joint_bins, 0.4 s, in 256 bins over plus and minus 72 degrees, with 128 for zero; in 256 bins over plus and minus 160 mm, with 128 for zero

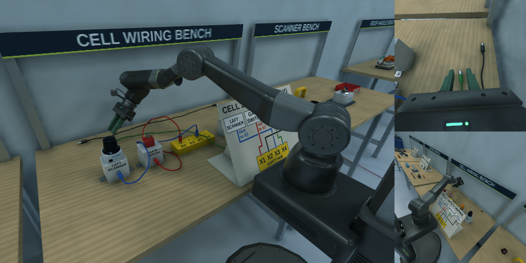R joints -22 80 21 46 71 -87, 755 398 70, -8 70 -71, 99 12 0, 28. Torso joints 544. Base. Camera -140 584 553, 69 -51 -51, -59 -81 2

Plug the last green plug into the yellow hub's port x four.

128 136 122 128 129 125 82 128 128 128 128
